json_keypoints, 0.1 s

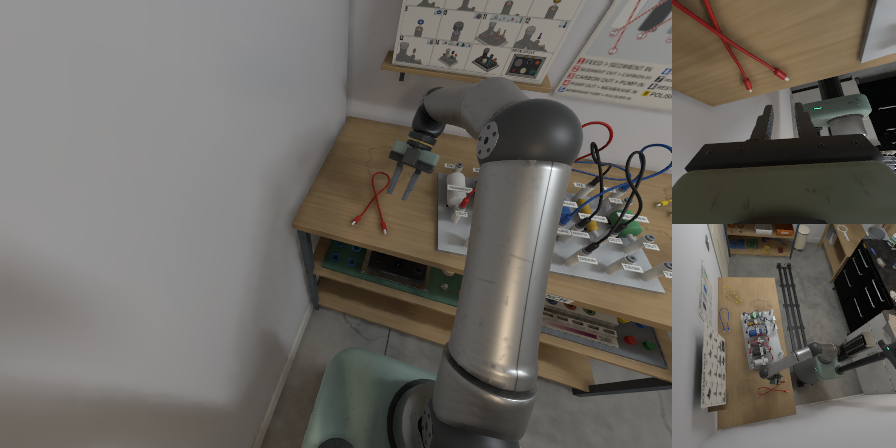R 507 170 914, -60 15 -79, -25 -97 1, 30. Base. Camera 2 173 1422, 56 19 -80, 32 -95 0
{"arm": {"points": [578.6, 152.1, 1008.4, 513.3, 194.2, 913.6, 500.8, 145.4, 914.0]}, "base": [0.0, 0.0, 0.000]}

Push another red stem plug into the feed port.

{"arm": {"points": [604.7, 185.0, 962.8, 526.0, 233.8, 882.4, 512.2, 185.4, 882.3]}, "base": [-0.1, -0.2, 0.000]}
